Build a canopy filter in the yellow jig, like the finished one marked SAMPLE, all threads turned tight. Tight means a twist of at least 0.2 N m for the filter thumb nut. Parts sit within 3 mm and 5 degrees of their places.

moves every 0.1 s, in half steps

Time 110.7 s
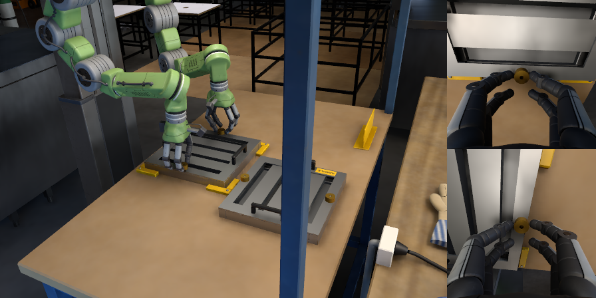C530 R462662518495600502470500404027t518479646i518522646m482520647r482479646e399600557 L495662576503600506411500545026t518520647i518478647m482479646r482521647e450620633

Rt500505500i500496500m500496500r500504500 Lt501500500i500505500m500505500r500495500
R500498500500496500500i500501500m500497500r500504500 Lt500500499i500505500
R500500503500508500500t500501499i500497499m500498499r500502499 L500500500500508500500t500494498i500504499m500504499r500496499
R501500507500550500500t500504498i500491497m500493497r500506498 L506500498500550500500t500490497i500508497m500507497r500492497
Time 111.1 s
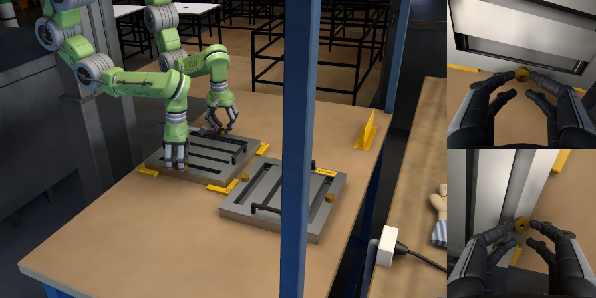C530 R461662518493600501489500401022t518483647i518521647m482516646r482483646e399600557 L495662577503600507404500529022t519520647i518482647m482484646r482515647e450620633

R503498513500596500500t500508497i500486496m500489496r500510496 L510500494500596500500
R506498516500620500500t500508497i500486495m500490496r500510496 L512498489500622500500t500493497i500506497m500503498r500497498
R510498515500624500500t500510497m500493498 L511498488500626500500t500492497i500507497m500502499r500498499
R513498512500626500500i500487496m500496499r500504499 L507498486500626500500t500491497i500509496m500502499r500498499
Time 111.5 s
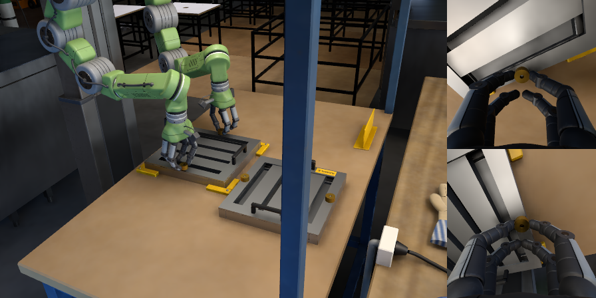C530 R463662520496600506423500436019t518483646i518518646m482506643r482492642e399603557 L498663574506600504452500588020t519518647i518482646m482490644r482509644e450620633

R515498511500628500500 L502498485499626498500t500490497i500510496m500503499r500497499
R515498505500628500500 L498498483499626498500i500512496m500504499r500496499
R515498502501626502500 L495498486500626500500r500497499
R514500498501626502500 L491498487502626499500
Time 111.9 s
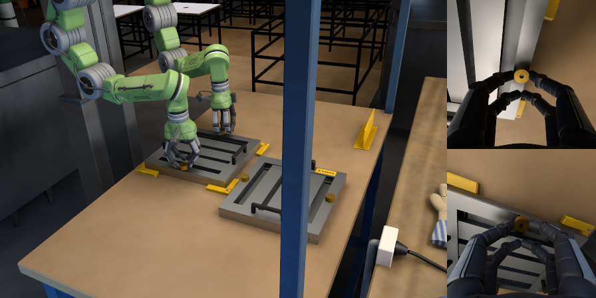C530 R467662521502600507402500521019t518483647i518518646m482506643r482492643e400608557 L498663571507600497539500592019t519517647i518482646m482493643r482507643e450619633

R514500495500626500500t500509496i500488496m500499499r500501499 L489498488500624500500
R512498492500626500500t500508497i500489497r500501500e500510500 L485498492500626500500e502500499
R508498491500626500500i500490497r500501500 L482498495500626500500e502500499
R505500488501626502500t500509497i500489496 L482498497500626500500t499492497i501512496m500501500r500500499e502498499
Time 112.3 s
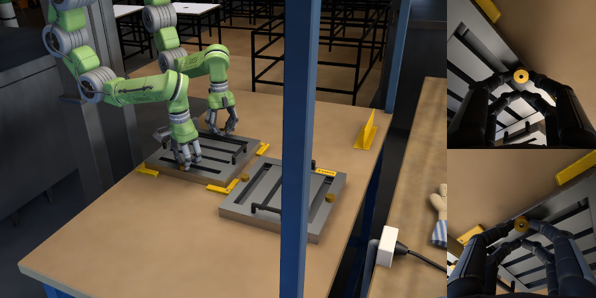C530 R469662519507600504446500584019t518483647i518518647m482506643r482492643e400611557 L495663568503600493593500538019t519517647i518482646m482493643r482507643e450619633

R502500487501626502500i500489496m500498499r500502499 L481498503500626500500e502494499
R498498486498626501500 L483498507500626500500i501511496m500500499e500492500
R494498487498628501500 L482498510500626500500i501511496e498490501
R489498488500628500500 L486498515500626500500i501512495r500499500
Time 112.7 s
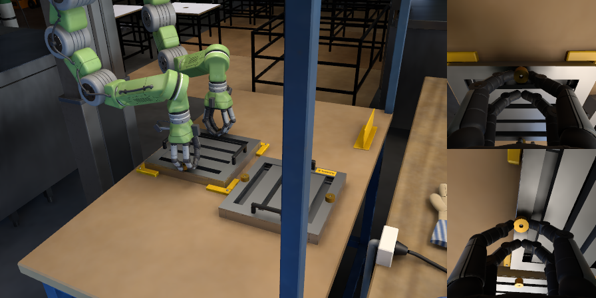C530 R469662515507600497542500591019t518483647i518518646m482506643r482492643e400613557 L491663569496600494582500442019t518517647i518482646m482492643r482507642e450618634

R488500489500626500500 L489498518500626500500t500491497i501513495m500502500r500498500
R486498493500626500500 L492498518500626500500i501513495
R483498496500628500500 L496498520500628500500i501513495
R482498500500626500500 L500498521500628500500i501513495
